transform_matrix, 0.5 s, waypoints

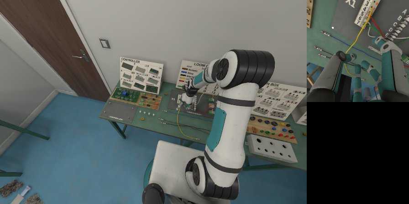R 540 73 986, 0 0 -100, -43 -90 0, 20, tips 0 -19 147, 65 -21 150, 10 15 146, -11 15 146, -85 -27 148. Base. Camera 10 205 1760, 53 14 -83, 25 -97 0
matrix: 0.904 -0.427 -0.002 0.540 -0.427 -0.904 -0.004 0.073 0.000 0.004 -1.000 0.986; gripper: 0.020; thumb: 0.000 -0.019 0.147; index: 0.065 -0.021 0.150; middle: 0.010 0.015 0.146; ring: -0.011 0.015 0.146; little: -0.085 -0.027 0.148
base: 0.000 0.000 0.000

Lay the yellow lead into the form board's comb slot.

matrix: 0.831 -0.556 -0.002 0.534 -0.556 -0.831 0.001 0.092 -0.002 0.000 -1.000 0.978; gripper: 0.021; thumb: 0.000 -0.018 0.147; index: 0.060 -0.020 0.149; middle: 0.010 0.014 0.146; ring: -0.011 0.015 0.147; little: -0.081 -0.026 0.149
